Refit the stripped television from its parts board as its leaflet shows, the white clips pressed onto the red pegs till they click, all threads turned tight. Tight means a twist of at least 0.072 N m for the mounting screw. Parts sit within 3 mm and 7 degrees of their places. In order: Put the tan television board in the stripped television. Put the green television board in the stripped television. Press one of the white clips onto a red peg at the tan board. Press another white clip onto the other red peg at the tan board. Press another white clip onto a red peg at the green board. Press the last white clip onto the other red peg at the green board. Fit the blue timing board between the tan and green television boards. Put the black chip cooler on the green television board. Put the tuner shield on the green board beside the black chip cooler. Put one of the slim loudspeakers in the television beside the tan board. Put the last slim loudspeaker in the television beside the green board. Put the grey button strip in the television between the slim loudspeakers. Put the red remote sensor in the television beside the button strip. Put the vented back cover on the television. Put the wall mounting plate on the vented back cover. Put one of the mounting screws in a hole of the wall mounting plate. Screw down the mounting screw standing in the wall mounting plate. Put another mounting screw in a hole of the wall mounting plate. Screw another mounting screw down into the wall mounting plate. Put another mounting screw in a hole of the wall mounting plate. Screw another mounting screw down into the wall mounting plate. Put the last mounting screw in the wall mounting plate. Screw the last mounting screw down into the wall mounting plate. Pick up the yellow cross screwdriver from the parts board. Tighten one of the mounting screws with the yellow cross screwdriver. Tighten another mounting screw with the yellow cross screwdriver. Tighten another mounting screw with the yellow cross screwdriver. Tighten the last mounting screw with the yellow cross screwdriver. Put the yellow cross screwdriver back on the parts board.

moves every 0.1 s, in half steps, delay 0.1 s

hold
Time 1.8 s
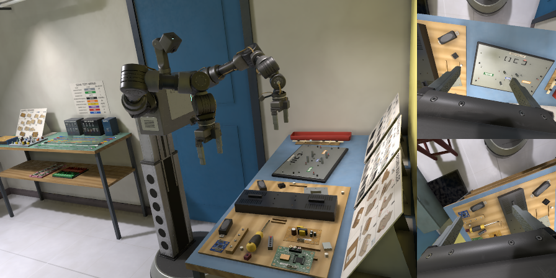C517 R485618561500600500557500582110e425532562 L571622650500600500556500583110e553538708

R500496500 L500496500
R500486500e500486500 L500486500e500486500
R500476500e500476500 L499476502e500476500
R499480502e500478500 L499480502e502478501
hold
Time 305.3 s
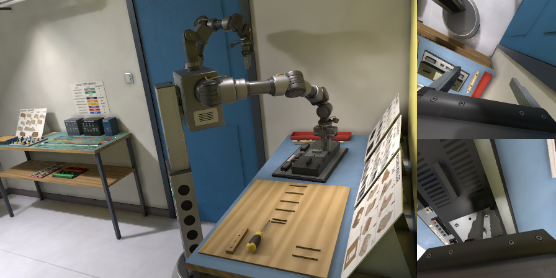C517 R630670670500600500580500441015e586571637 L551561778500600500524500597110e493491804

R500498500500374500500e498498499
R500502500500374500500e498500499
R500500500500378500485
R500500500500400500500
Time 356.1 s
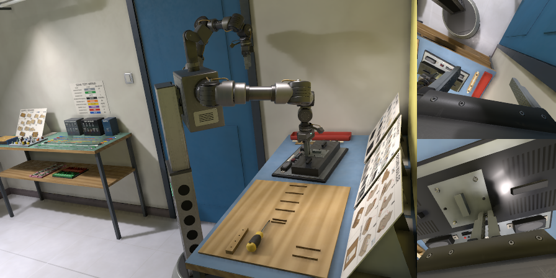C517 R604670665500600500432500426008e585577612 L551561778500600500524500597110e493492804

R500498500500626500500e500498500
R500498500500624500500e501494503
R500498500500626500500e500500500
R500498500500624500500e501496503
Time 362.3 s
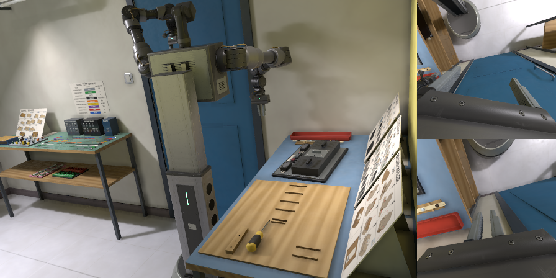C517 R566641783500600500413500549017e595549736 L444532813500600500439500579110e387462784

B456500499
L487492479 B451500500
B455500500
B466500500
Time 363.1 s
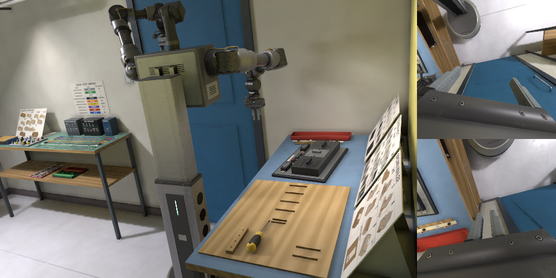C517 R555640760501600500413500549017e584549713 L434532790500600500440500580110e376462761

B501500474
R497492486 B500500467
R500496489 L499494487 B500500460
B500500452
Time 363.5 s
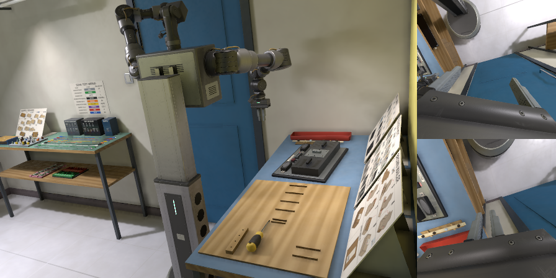C517 R562640751501600500417500556017e587548704 L444531791500600500446500584110e384462766

B500500446
B500500440
R501500498 L503500499 B500500435
R499496493 B500500429
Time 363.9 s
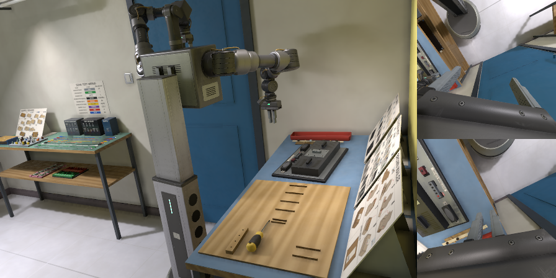C517 R576641732500600500428501569017e592549682 L466532792500600500461500592110e400462775

R499496493502502501500 B500500425
B500500422
B500500418
R502502501 B500500417
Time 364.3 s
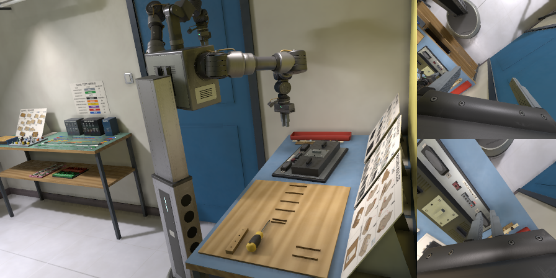C517 R588640702500600500445500584017e593549650 L494532784500600500482500598110e426462783

B500500414
B500500413
B500500412
L500498496 B500500414
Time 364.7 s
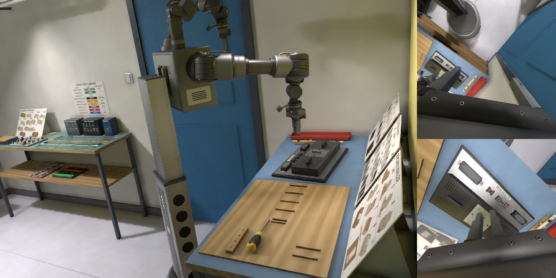C517 R594641666500600500468500595017e586549615 L523532769500600500507500600110e457462785

B500500413
B500500417
B500500419
B500500424
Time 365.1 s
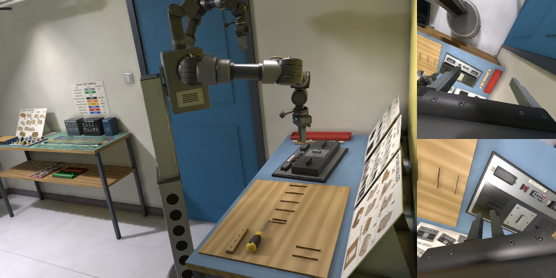C517 R591641631500600500492500600017e570549583 L547532748500600500531500595110e488462779

B500500428
L497498501 B500500432
R499498502 B500500437
B500500443
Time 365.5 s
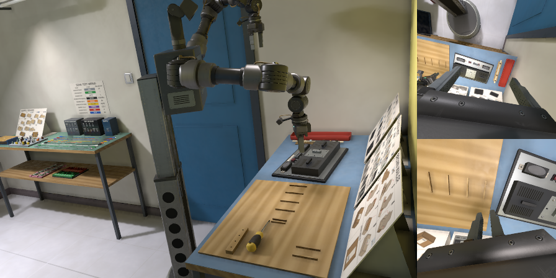C517 R581641602500600500513500599017e550549559 L563531725500600500550500586110e512462769

B500500449
R499500502 B500500456
B500500463
R501500503 L498500504 B500500470
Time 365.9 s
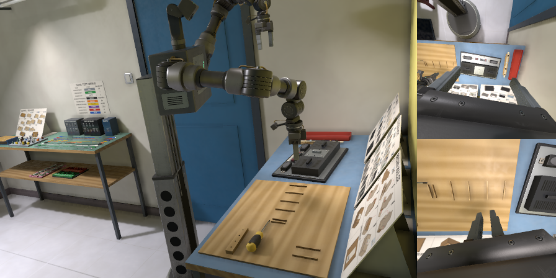C517 R571641584500600500527500596017e534549545 L571531709500600500562500578110e527462758

B500500477
B500500485
R500500504 L498500504 B500500493
hold
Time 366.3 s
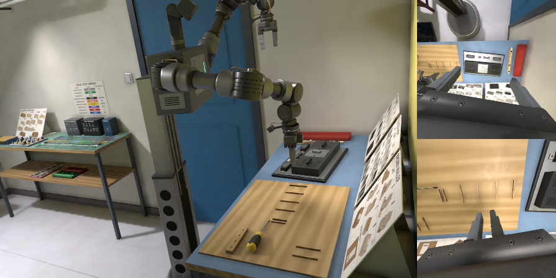C517 R566641577500600500533500594017e525549539 L573532702500600500567500574110e534462752

hold
R500498500
R498498499500498500500
hold
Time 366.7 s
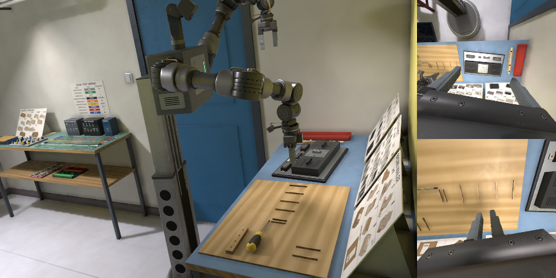C517 R566641577500600500533500594017e525549539 L573532702500600500567500574110e534462752

hold
hold
R500500500
hold
hold
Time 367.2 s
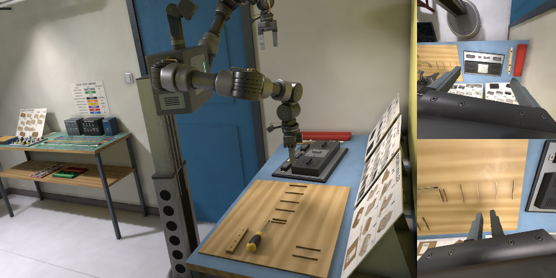C517 R566640577500600500532500595017e525549539 L573532702500600500567500574110e534462752

R491502490503482499500
R483504478506460496504
R475506466508440492500
R469508456511426489507
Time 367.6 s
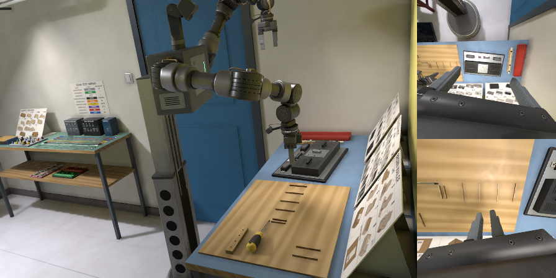C517 R565641575501600502519498598017e523549536 L573532702500600500567500574110e534462752

R466508453510418487500
R464510452509414484500e439492439
R465508455508414482500e435488442
R466508453508414482505e434488446
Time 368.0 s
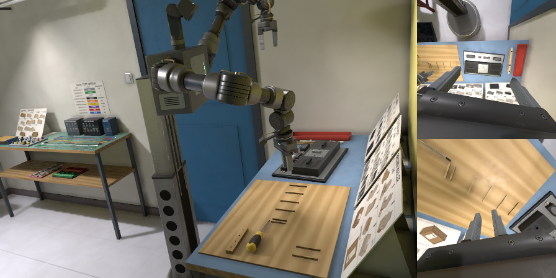C517 R558643566507599511464492593024e511548524 L573531702500600500567500574110e534462752

R466508453507414479500e432490450
R466508453506416476503
R464508452505418474500
R464508452503418473500
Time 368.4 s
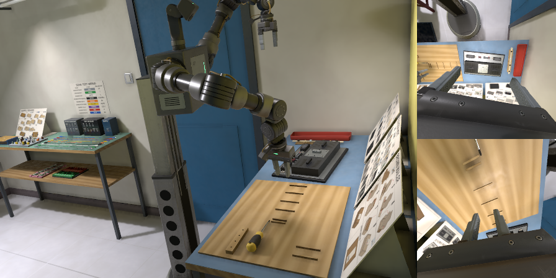C517 R551645556512597521416498555032e498546514 L573532702500600500567500574110e534462752

R464510452502418470500
R466508453501418468505e442494473
R466508453500418465500e445492477
R468506454499420462503
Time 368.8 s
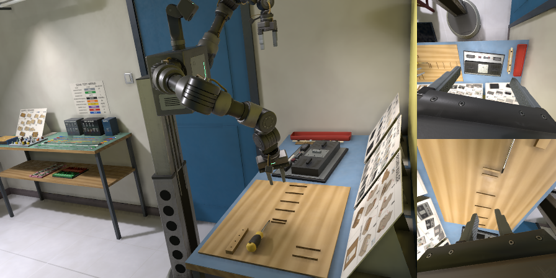C517 R543646547516594531401517499037e484545507 L573531702500600500567500574110e534462752

R464508452497422462500
R464508452496422459500
R466508453496422459500
R464508452495424456505
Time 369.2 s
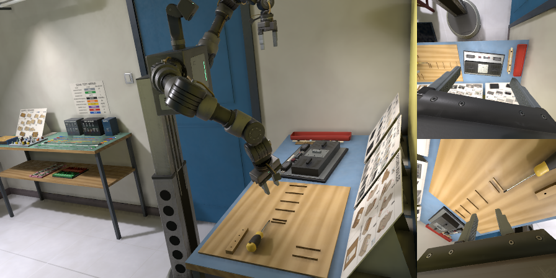C517 R536648537521589540425541448040e473545503 L573532702500600500567500574110e534462752

R466508453494426454500e454512491
R464508452492428453500e460516492
R466506453492428451500e469510496
R466506451491428449505e470512498
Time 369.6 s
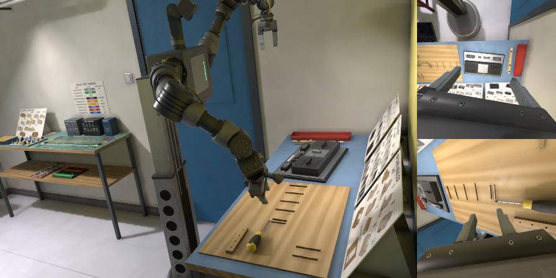C517 R529650527525584548477553419045e465547502 L573531702500600500567500574110e534462752

R466508453490432448500
R466508453488434447503
R466508453487434444500
R466510453487434443500
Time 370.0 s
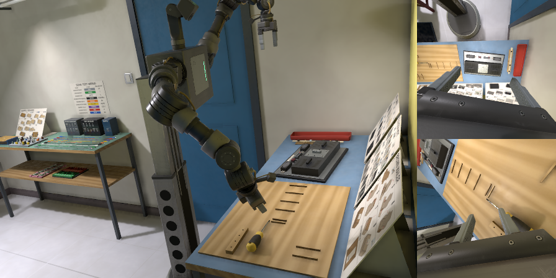C517 R521651517529578556538544419053e460549501 L573531702500600500567500574110e534462752

R466520453487438443500
R469534454487442444503
R475556466489458459500
R484572480494474474500
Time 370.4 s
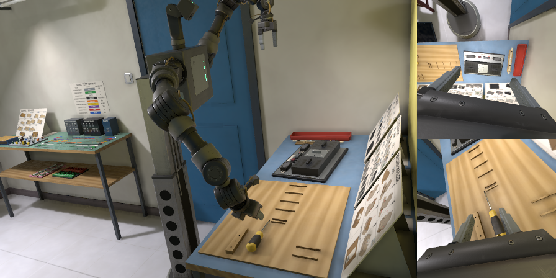C517 R514655507533571563582512444056e461554502 L573531702500600500567500574110e534462753

R492570492497490488500
R498556499
R501534503
R501516503
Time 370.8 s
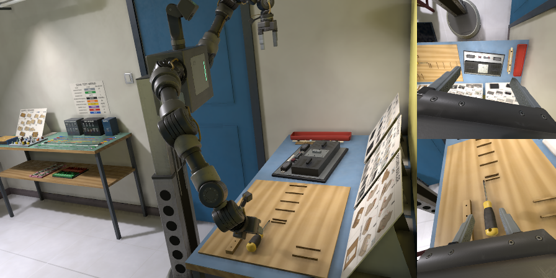C517 R512668505533568565589500454056e464569507 L573531702500600500567500574110e534462753

R500504500500500500500
hold
hold
hold
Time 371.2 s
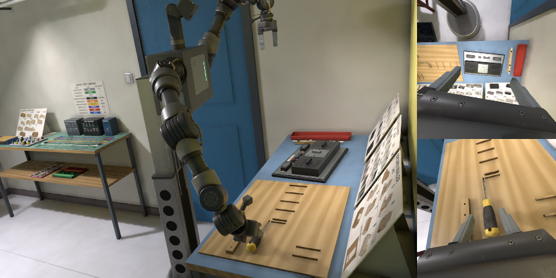C517 R512671505534568565589500454056e465572508 L573531702500600500567500574110e534462752

hold
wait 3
R500498500
hold
hold
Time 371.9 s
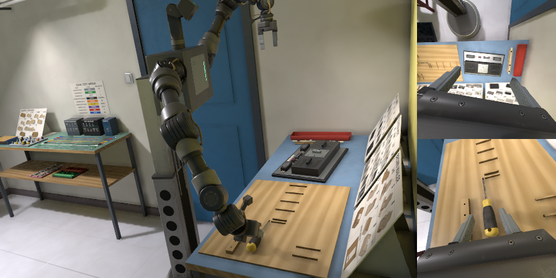C517 R512670505534568565589500454056e465572508 L573532702500600500567500574110e534462752

hold
R503510499500500500496
R503522497500502500494
R503528499
R500526500
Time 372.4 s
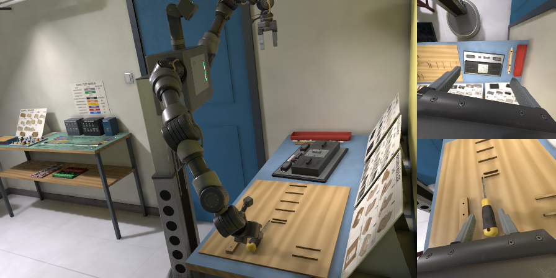C517 R513672505534568565588500453050e466575510 L573531702500600500567500574110e534462752

R502526501
R500526500498500499496
R499526502
R500522500500500500500
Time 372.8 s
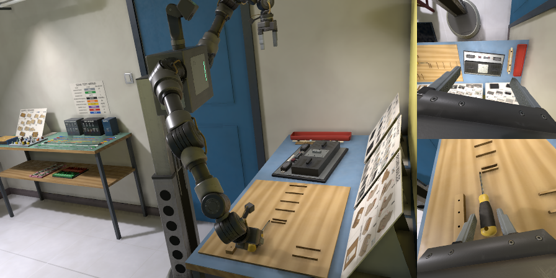C517 R513678504534568564588500453046e468582514 L573531702500600500567500574110e534462752

R499514502
hold
hold
R500500500500500500472
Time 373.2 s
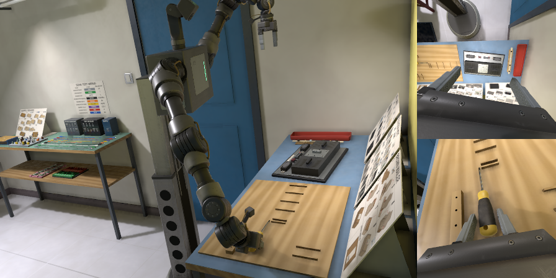C517 R513681505534568565588500453046e469588518 L573532702500600500567500574110e534462752

hold
hold
hold
hold
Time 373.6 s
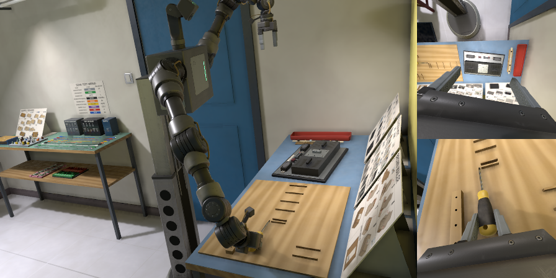C517 R513681505534568564588500453033e469588518 L573531702500600500567500574110e534462752

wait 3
R503480499
R503454499
R499418497
R498388499500500500500
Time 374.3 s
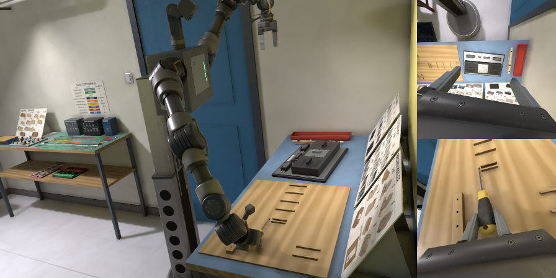C517 R513677504534569564588500453032e468581513 L573532702500600500567500574110e534462752

R498370499
R497364501e454376461
R497366503
R499366502499498502500e443416485
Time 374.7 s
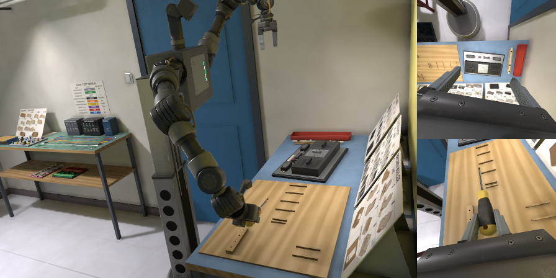C517 R513653504535569563588500453032e460553502 L573532702500600500567500574110e534462752

R504382502484498506500e443430491
R505400504465498516500e443448495
R504438506444496524500
R506466502429492529500
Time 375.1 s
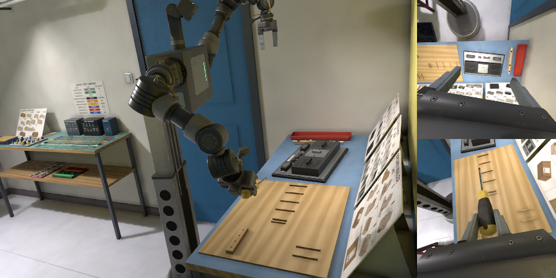C517 R513631504532575558588498453032e447538500 L573532702500600500567500574110e534462752

R509484499423492533500
R512490498421494534500
R510492498420494536500
R510492498422492536500e660462527
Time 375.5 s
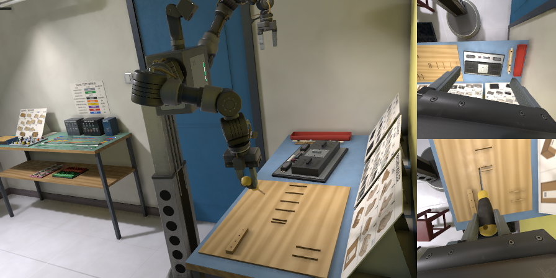C517 R515625505509599508591495459032e452533500 L573531702500600500567500574110e534462752

R512492498422492536500e697456553
R511490500427494534500e706466578
R508490501441496527500e676482588
R507490503459498520500e628488578
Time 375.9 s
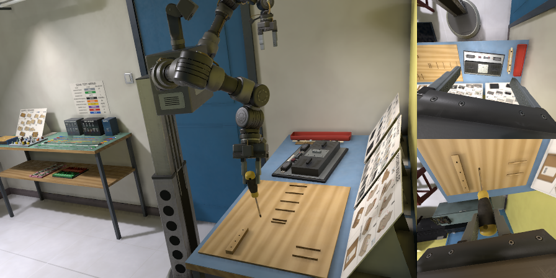C517 R516623504485588455594498466032e488525509 L573532702500600500567500574110e534462752

R503494499476498510500e577494554
hold
hold
hold
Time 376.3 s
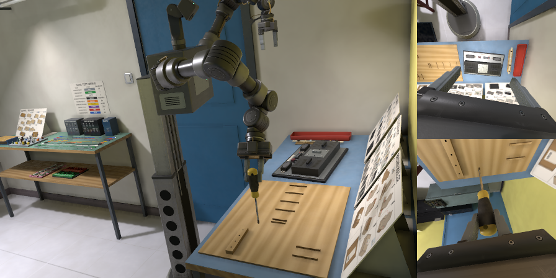C517 R518622505479576439594500467032e506523520 L574532702500600500567500574110e534462752

hold
B500500505
B500500513
B500500523
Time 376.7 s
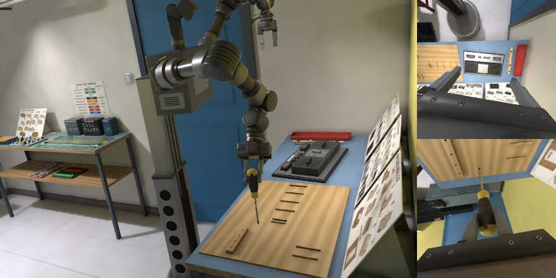C517 R518622505479577439595500467032e506523520 L573531702500600500567500575110e534462753

L498500504 B500500531
R501498503 B500500540
R503498503499500502500 B500500548
L498500504 B500500556
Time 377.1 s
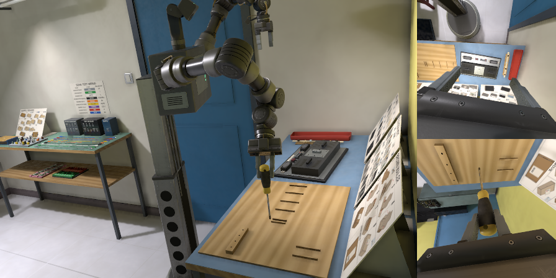C517 R531622511485577438597500476032e518523525 L569531712500600500560500580110e526462760

B500500564
L498500504 B500500569
R499498502 B500500574
B500500579
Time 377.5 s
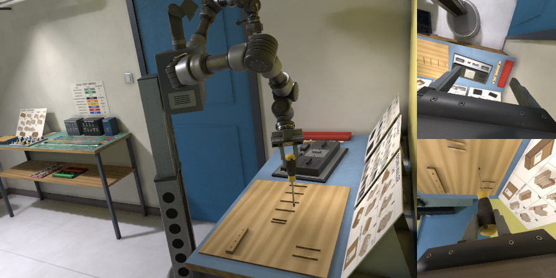C517 R557622528495576436600501493032e542524540 L558532733500600500545500589110e507462772

B500500581
R499498502 B500500582
B500500586
B500500585
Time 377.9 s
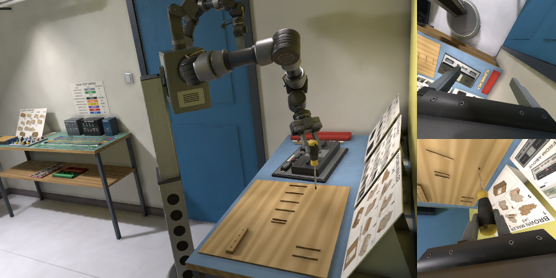C517 R582622553508576436599501514032e568524565 L541532754500600500526500597110e480462782

B500500584
B500500581
B500500578
B500500574
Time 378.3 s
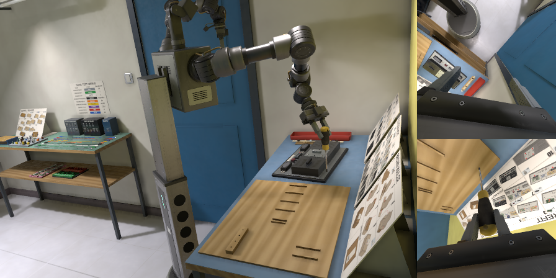C517 R607622594526576441591501540032e588524597 L512532776500600500498500600110e449462786

B500500569
R499500497 B500500564
B500500556
B500500548
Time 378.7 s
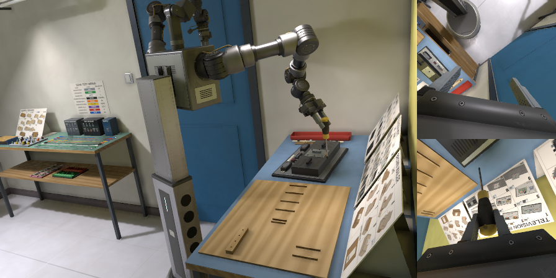C517 R617622627537576447581500558032e598524627 L488532786500600500478500597110e424462783

B500500541
B500500533
R502500496 L503498497 B500500524
R500500496 B500500513
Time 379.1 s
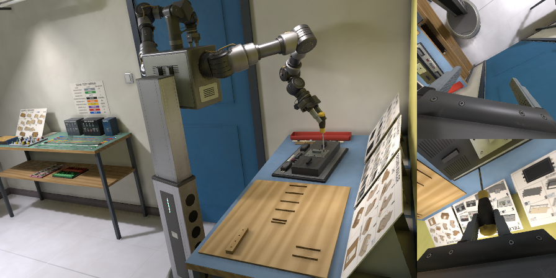C517 R620622648544576452573500568032e602524645 L472532790500600500466500594110e409462779

L503500499
L503500499
R501500498
hold
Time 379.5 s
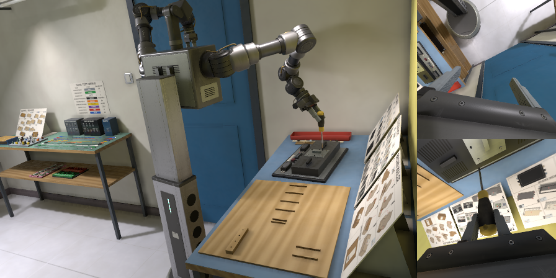C517 R621622652545576453572500570032e602524649 L469532790500600500463500593110e407462778

hold
hold
R497506507
R495514513501498498500e495502526
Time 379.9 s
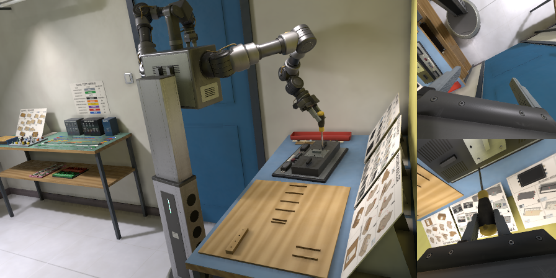C517 R621622652545576453572500570032e602524648 L470532790500600500464500593110e407462778

R495518511e494504530
R498518506e495500522
hold
R500504500
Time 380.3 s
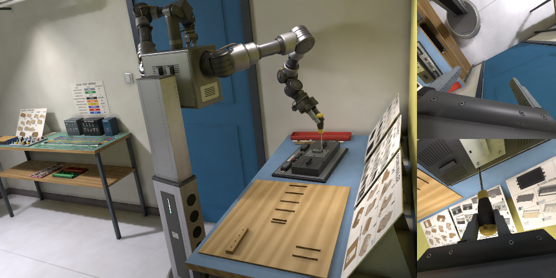C517 R620626653546576454571500570032e601525653 L470532790500600500464500593110e407462778

hold
R498500499
hold
hold
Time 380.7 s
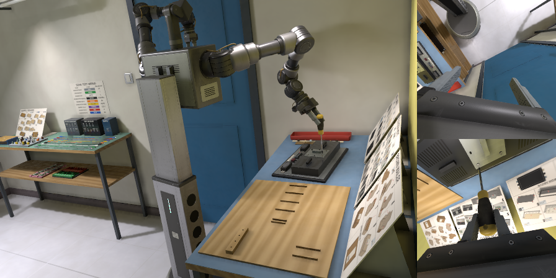C517 R620626653546576454571500570032e601525654 L470531790500600500464500593110e407462778

hold
R497502501
R498506499
R498508499
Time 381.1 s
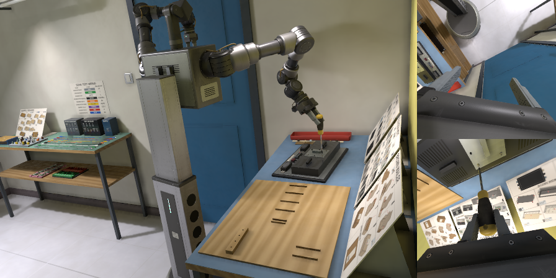C517 R620627654546576454571500570032e601525654 L470532790500600500464500593110e407462778

R500508500
hold
hold
hold
